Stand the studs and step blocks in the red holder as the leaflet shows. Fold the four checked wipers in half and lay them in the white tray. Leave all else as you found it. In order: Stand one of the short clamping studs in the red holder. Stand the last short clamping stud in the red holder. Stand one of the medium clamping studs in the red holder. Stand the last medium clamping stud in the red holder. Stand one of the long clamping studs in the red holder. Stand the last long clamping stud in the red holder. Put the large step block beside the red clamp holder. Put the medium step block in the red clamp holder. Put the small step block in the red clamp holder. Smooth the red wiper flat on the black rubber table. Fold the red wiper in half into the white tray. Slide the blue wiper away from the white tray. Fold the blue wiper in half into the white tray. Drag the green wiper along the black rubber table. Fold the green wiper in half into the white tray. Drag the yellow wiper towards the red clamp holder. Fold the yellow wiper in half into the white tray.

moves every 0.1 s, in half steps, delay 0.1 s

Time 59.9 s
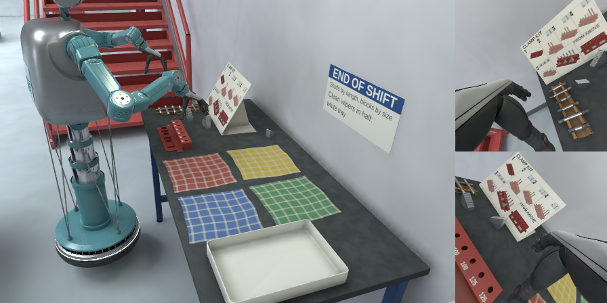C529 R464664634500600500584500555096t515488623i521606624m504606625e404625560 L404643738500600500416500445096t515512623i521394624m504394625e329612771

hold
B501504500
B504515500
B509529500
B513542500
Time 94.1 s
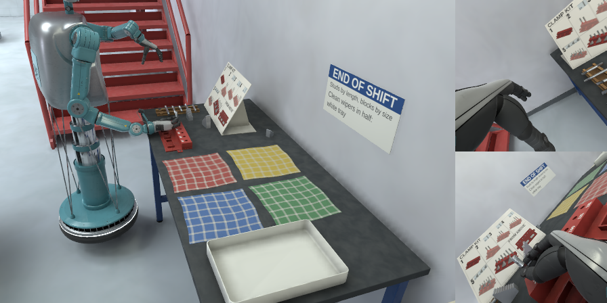C529 R437691681549500587587502451007t515534625i522555626m504556625e330660642 L390643783500600500416500445096t515512623i521394624m504394625e316612817

Rt499499500i500501500m499501500
Rt500499500i500502500m500502500
Rt500498500i500502500m500503500
Rt500497500i500503500m500503500
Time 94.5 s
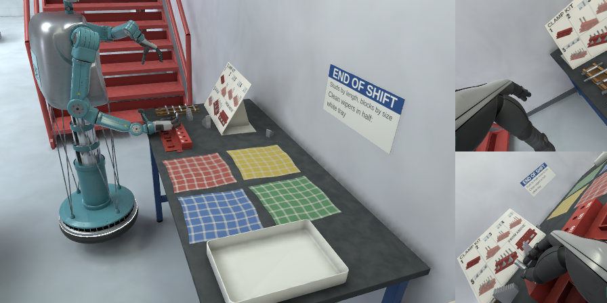C529 R437690681549500587587502451010t514532625i522556626m504557625e330660642 L390643783500600500416500445096t515512623i521394624m504394625e316612817

Rt500494499i500509500m500507500
Rt501497499
hold
hold
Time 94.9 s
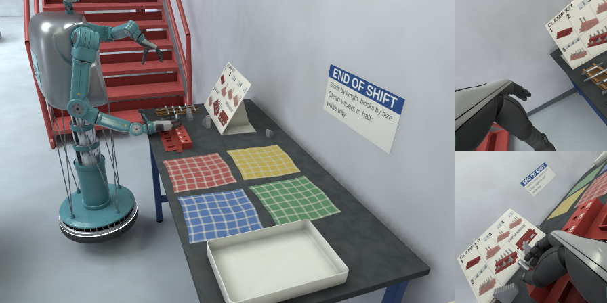C529 R437690681549500587587502451022t515528625i522564626m504564625e330660642 L390643783500600500416500445096t515512623i521394624m504394625e316612817

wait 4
Rt500501500
R499498499
R497496497
R495494491
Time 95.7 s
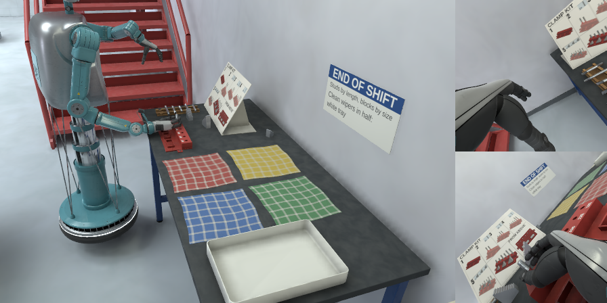C529 R437690681549500587587502451022t515528624i522566626m504565625e330660642 L390643783500600500416500445096t515512623i521394624m504394625e316612817

R491490484
R490482480497498500500
R489472483494498500500
R492462488492496500500
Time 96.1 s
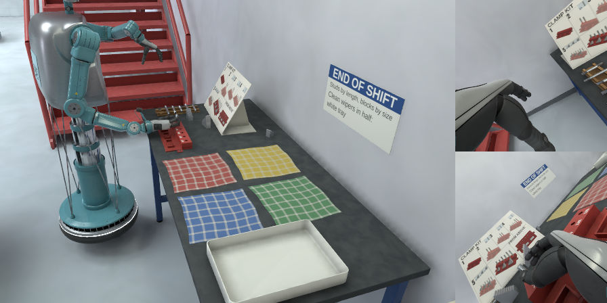C529 R435687678548502588588502452022t515529624i522566626m504565625e327659638 L390643783500600500416500445096t515512623i521394624m504394625e316612817

R494456497486494499500
R497456508479492500500
R499462520474492502500
R500472530472490502500
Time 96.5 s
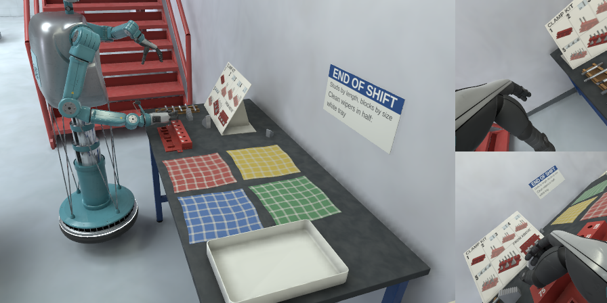C529 R434679678544513589590496456022t515529624i522566626m504565625e325655628 L390643783500600500416500445096t515512623i521394624m504394625e316612817

R503482538470488500500
R504490543469488501500i499499499
R504492545469488501500
R502492544467488500500
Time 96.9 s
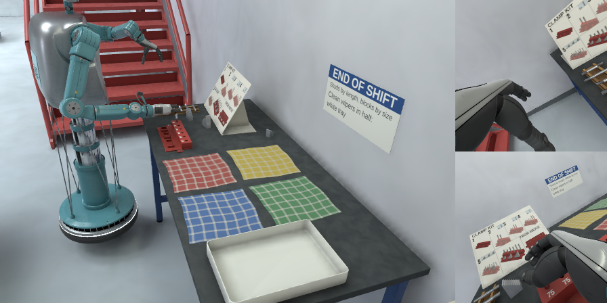C529 R434676687536535587593488466021t515529624i521565625m504565625e336651614 L390643783500600500416500445096t515512623i521394624m504394625e316612817

R501492545467488500500
R502492547469488501500
R504494545469488501500
R504494545469490501500
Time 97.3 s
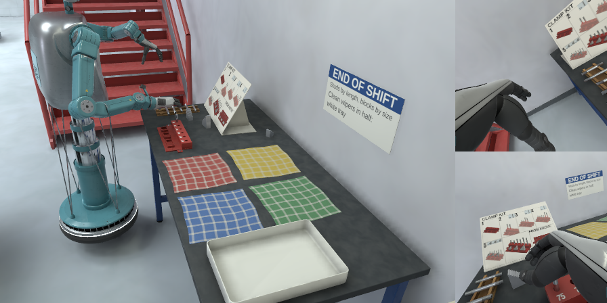C529 R434676696529552580596482476021t515529624i521565625m504565625e348648608 L390643783500600500416500445096t515512623i521394624m504394625e316612817

R502494547469490501500e592484500
R502494547467488503500e589486511
R504494545466488501500e580490522
R502496547469488501500
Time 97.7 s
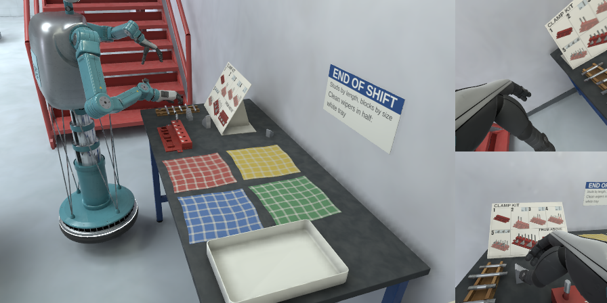C529 R434675705523570568597479489021t515529624i521565625m504565625e366645608 L390643783500600500416500445096t515512623i521394624m504394625e316612817

R502502550469488501500
R503508551467488503500
R502514552467488503500
R502518555469488501500
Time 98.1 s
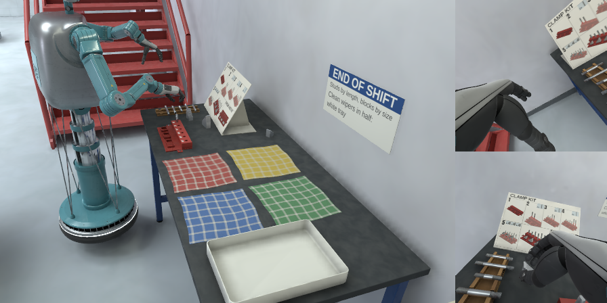C529 R434677716516586549598479503021t515529624i521565625m504565625e381647621 L391643783500600500416500445096t515512623i521394624m504394625e316612816

R502522555469488501500
R502522555469488501500
R502524555469490501500
R502524555469490501500
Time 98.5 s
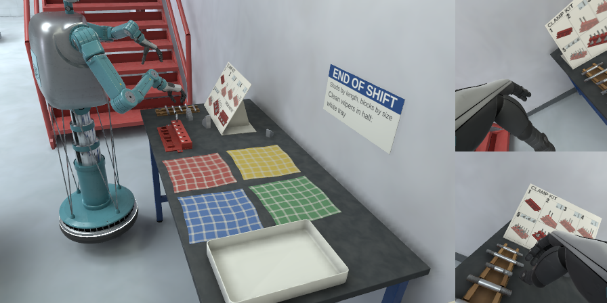C529 R435682726513594532597482515021t515529624i521565625m504565625e386649633 L390643783500600500416500445096t515512623i521394624m504394625e316612816

R502524555469488501500e529496582
R502524552470488500500
R502526547473490500500
R500528535480494502500
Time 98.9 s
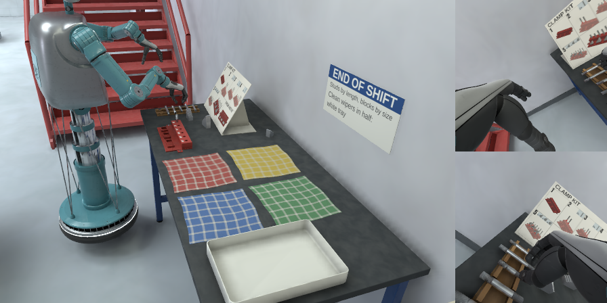C529 R435688737510599509595488527021t515529624i521565625m504565625e392648654 L391643783500600500416500445096t515512623i521394624m504394625e316612817

R499532523487496501500
R500532511
R501530504497498500500
R500528500
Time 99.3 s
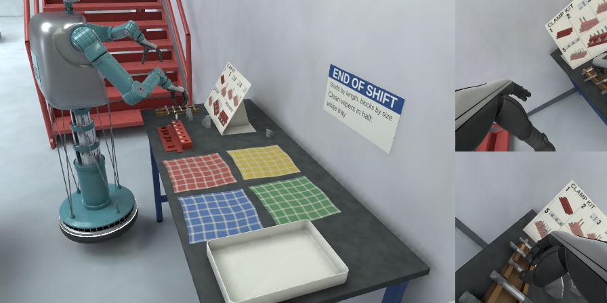C529 R435695740510599502595490530021t515529624i521565625m504565625e391649659 L390643783500600500416500445096t515512623i521394624m504394625e316612817

R500524500
R500520500
R500516500
R500512500
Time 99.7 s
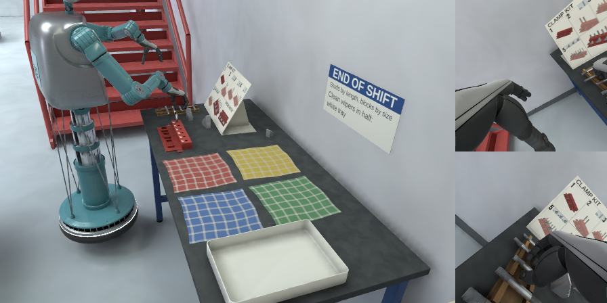C529 R435699740510599502595490530021t515529624i521565625m504565625e390649660 L390643783500600500416500445096t515512623i521394624m504394625e316612817

R500508500
hold
R500502500
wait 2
Rt500505500i500497500m500496500
hold
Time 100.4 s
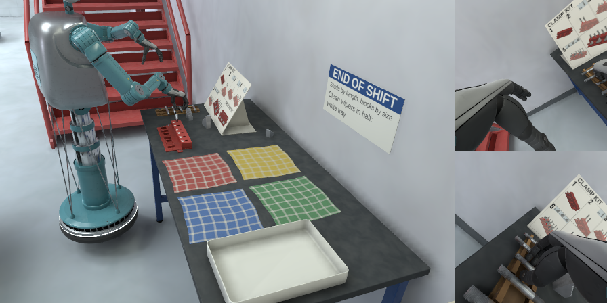C529 R435700740510599502595490530021t515529624i521565625m504565625e390649660 L390643783500600500416500445096t515512623i521394624m504394625e316612817

Rm500496500
Rt500501500m501500500
Rt500504499i500499500m500499500
Rt501508498i500496499m500498499
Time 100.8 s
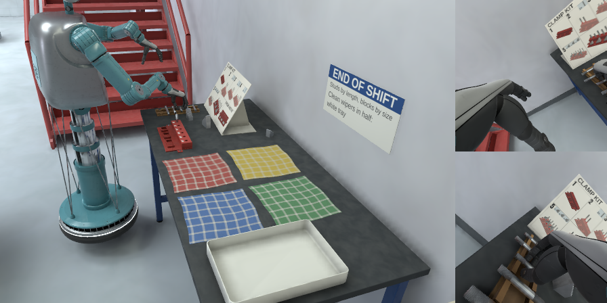C529 R435700740510600502595490530014t515533624i521562625m504562625e390649660 L390643783500600500416500445096t515512623i521394624m504394625e316612817

Rt501509497m500497499
Ri500496499
Rm500497499
R501498501i500496499
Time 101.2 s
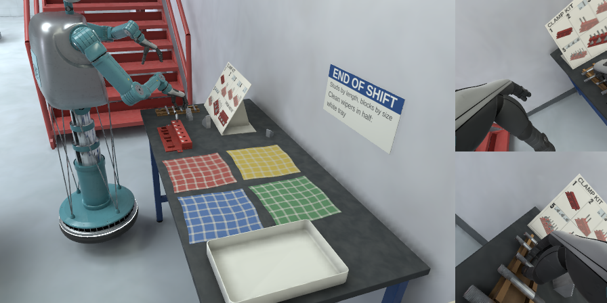C529 R435700740510599502595490530008t516537623i521560625m504561625e390650660 L390643783500600500416500445096t515512623i521394624m504394625e316612817

hold
Rt500505499
hold
R500500500
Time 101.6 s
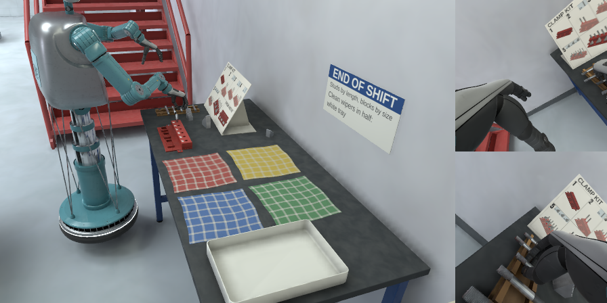C529 R435700740510599502595490530008t516537623i521560625m504560625e390649660 L390643783500600500416500445096t515512623i521394624m504394625e316612817

hold
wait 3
R500498500
R500496500
R501492499
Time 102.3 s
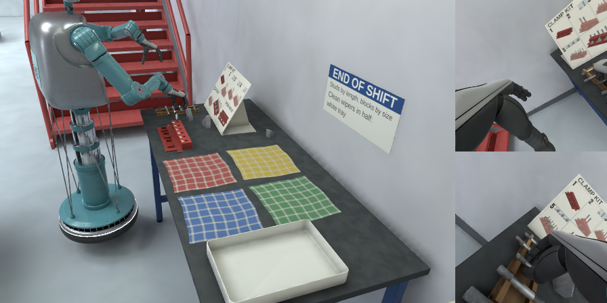C529 R435700740510599502595490530008t516537624i521560625m504560625e390649660 L390643783500600500416500445096t515512623i521394624m504394625e316612817

R501486499
R500480500
R500474500
R500466500e512492495
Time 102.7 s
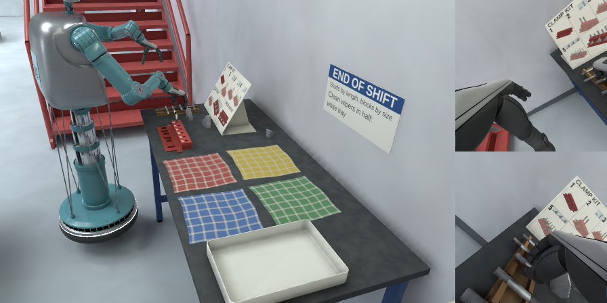C529 R435697740510599502595490530008t516537624i521560625m504560625e390649660 L390643783500600500416500445096t515512623i521394624m504394625e316612817

R500462497503502500500e513490491
R502462490507502499500
R501466483510504499500
R501470475514506501500
